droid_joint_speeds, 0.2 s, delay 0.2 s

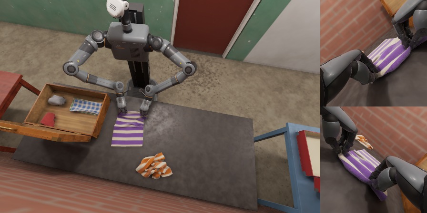R joints 72 49 -117 119 -13 -67 125, 490 -16 797, 34 11 -93, 91 21 36, 0, tips 16 37 123, 24 51 125, 6 51 126, -13 47 121. L joints 55 71 -105 123 -25 -52 118, 495 131 796, 34 -10 -94, -92 19 -35, 0, tips 15 -38 124, 24 -53 125, 6 -52 126, -13 -47 121. Torso joints 618. Base. Camera 930 286 1999, -39 -1 -92, -9 100 3

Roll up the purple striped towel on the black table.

[0.38, 0.13, 0.11, -0.02, 1.21, 0.62, -0.55, 1.00, 0.000, 0.000, 0.000, 0.000, 0.000, 0.000, 0.000, 0.000, 0.000, 0.000, 0.000, 0.000, 0.62, 0.01, -0.11, 0.04, 1.58, 0.30, -0.69, 1.00, 0.000, 0.000, 0.000, 0.000, 0.000, 0.000, 0.000, 0.000, 0.000, 0.000, 0.000, 0.000, 0.000, 0.000, 0.000, 0.00]
